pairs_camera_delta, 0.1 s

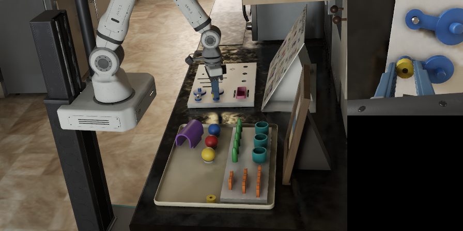R 158 -86 1975, 11 87 48, -12 -47 88, 24. Base. Camera 939, -11 -87 -48

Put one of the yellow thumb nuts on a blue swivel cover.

position x=+0 y=+1 z=+0 rotation rx=-0.2 ry=-1.3 rz=-0.7 grip=+14
